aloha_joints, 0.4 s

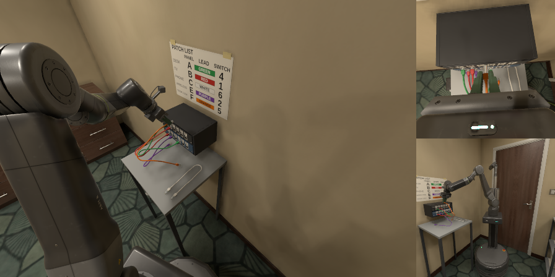R joints 55 36 79 -33 52 -106, 280 -574 271, -19 -47 -86, -93 37 0, 12. Torso joints 520. Base. Head -67 42. Camera -137 -79 718, 28 -69 -67, -92 -38 0
[0.957, 0.628, 1.372, -0.569, 0.915, -1.849, 0.11, 0.520, 0.000, 0.000, 0.000, -1.177, 0.732]

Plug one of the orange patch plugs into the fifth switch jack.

[0.963, 0.660, 1.604, -0.728, 0.708, -1.618, 0.00, 0.520, 0.000, 0.000, 0.000, -1.177, 0.732]
